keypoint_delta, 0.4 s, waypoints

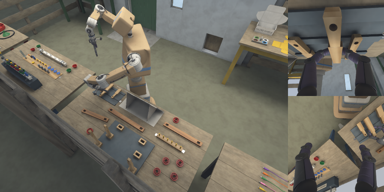R -524 1009 1389, 0 100 0, 20 0 -98, 126, tips 0 -74 146, 0 74 147. L -456 1303 1103, 29 87 41, -82 0 57, 27, tips 0 21 145, 0 -22 146. Base. Camera 2200, -3 79 61, 100 4 0

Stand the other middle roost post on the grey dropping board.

R500500500 L500357451452531415425532428t500468483i500546472 B500500500
